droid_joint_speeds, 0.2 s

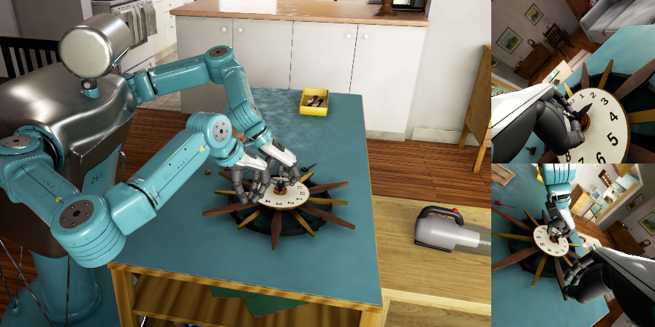R joints 109 39 -67 104 79 -76 19, 618 -101 143, 0 0 -100, 71 70 0, 7, tips 15 36 124, 24 58 125, 6 57 125. L joints 131 26 -111 99 65 -68 84, 668 101 62, 0 2 -100, -100 -6 0, 6, tips 17 -32 106, 18 -61 108, 6 -45 63. Torso joints 56. Base. Camera 772 -893 655, -18 87 -47, 98 21 1

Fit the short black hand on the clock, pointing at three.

[0.00, 0.00, 0.00, 0.00, 0.00, 0.00, 0.00, 0.93, 0.000, 0.000, 0.000, 0.000, 0.000, 0.000, 0.000, 0.000, 0.000, 0.01, 0.00, 0.01, 0.00, 0.02, -0.01, -0.01, 0.93, 0.000, 0.020, 0.005, -0.003, -0.025, 0.010, 0.000, 0.000, 0.000, 0.000, 0.000, 0.000, 0.00]
